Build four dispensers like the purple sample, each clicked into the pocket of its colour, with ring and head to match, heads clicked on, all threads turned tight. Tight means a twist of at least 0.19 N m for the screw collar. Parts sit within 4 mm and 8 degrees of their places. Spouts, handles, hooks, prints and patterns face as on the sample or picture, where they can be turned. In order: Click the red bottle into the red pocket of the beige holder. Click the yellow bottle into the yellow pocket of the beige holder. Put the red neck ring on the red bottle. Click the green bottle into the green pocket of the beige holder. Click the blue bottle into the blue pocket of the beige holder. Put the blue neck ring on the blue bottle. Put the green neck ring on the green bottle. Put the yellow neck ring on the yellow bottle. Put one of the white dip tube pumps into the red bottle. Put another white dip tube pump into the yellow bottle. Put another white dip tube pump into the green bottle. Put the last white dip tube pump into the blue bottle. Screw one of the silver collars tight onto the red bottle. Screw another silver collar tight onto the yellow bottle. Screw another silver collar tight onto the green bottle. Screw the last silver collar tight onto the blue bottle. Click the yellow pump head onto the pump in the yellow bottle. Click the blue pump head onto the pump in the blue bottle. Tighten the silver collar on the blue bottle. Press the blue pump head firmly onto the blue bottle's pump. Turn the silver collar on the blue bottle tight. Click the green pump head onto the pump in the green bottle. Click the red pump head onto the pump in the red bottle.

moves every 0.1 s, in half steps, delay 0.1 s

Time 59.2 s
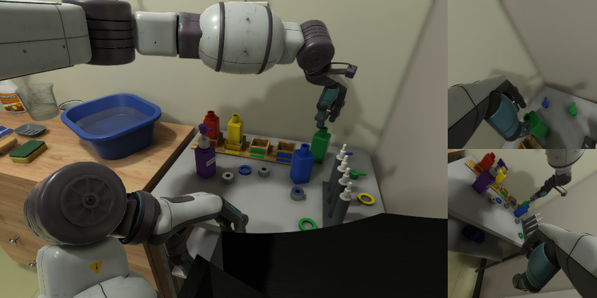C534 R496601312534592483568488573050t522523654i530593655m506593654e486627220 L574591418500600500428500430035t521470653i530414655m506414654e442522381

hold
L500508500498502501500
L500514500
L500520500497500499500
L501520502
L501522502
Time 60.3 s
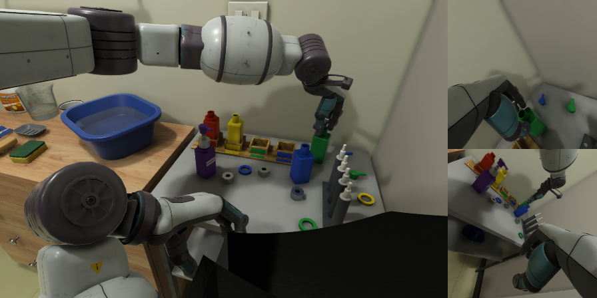C534 R496601312534592483568488573050t522523654i530593655m506593654e486627220 L574599418500600499428499430035t521470653i530414655m506414654e443527380

hold
Lt500496500i500503500m500503500
Lt500495500i500505500m500504500
Lt500495500i500505500
L500500500500502500500t500496500i500505500m500504500
Lt500496500i500505500m500504500
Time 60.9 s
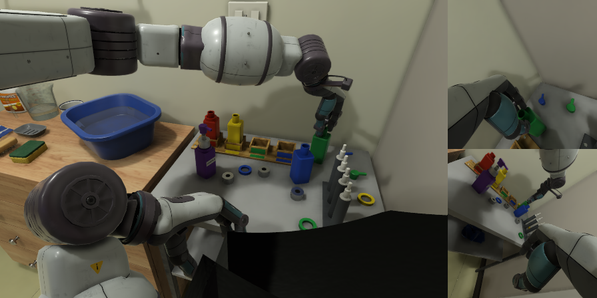C534 R496601312534592483568488573050t522523654i530593655m506593654e486627220 L574599418500600499428499431025t522464653i530420655m506419654e443527380

L500500500500500500500t500496500i500505500m500504500
Lt500496500i500505500m500504500
Lt500501500i500501500m500504500
Lm500504501
Lm500504501
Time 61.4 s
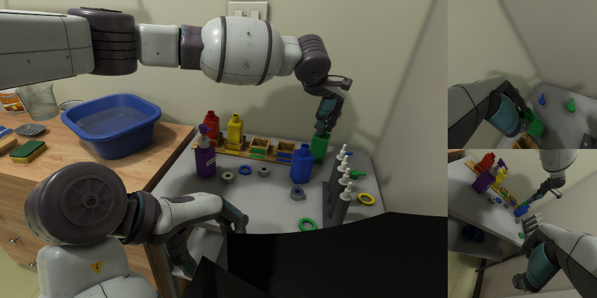C534 R496601312534592483568488573050t522523654i530593655m506593654e486627220 L574599418500600499428499431018t521463653i530423655m506424654e443527380

Lm500505500
Lm500506500
Lt500499500i500502500m500501500
Lt500493499i500504499m500501499
Lt500489497i500506498m500501498
